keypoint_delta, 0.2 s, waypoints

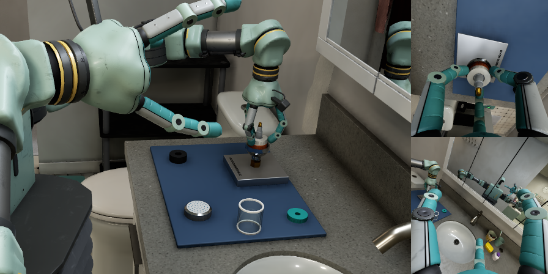R 0 188 598, 76 7 64, 64 1 -77, 142, tips 0 -82 147, 71 41 147, -71 41 147. L 164 564 1211, 0 100 0, -58 0 -82, 44, tips 0 29 147, 27 -15 147, -26 -16 146. Base. Camera 675, 3 43 90, 100 -6 0

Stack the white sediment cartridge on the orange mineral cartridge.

R499500500501500499501500499 L500500499497500497503499505t500504500i503498500m497498500 B500500499
